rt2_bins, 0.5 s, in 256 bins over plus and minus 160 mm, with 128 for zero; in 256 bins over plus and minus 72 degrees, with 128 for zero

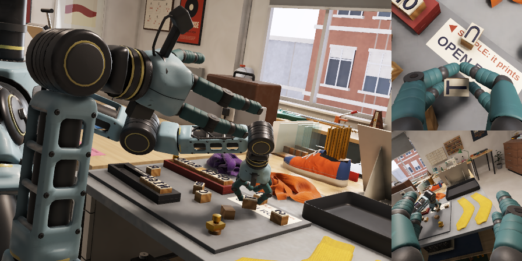R 383 -295 397, 85 51 -12, 44 -82 -38, 112, tips 19 -66 131, 19 66 131, -19 66 131, -19 -66 131. L 670 269 64, 19 51 -84, 94 -35 0, 0, tips 19 10 126, 19 -3 123, -19 -25 131, -19 25 131. Base. Camera 232 -885 458, 21 96 -19, 97 -19 13

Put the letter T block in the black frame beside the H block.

0 128 128 128 128 128 128 0 128 128 128 128 128 128 128 128 128 128 128 128 100 143 154 128 129 97 180 128 128 128 128 128 128 128 130 127 128 128 128 128 128 128
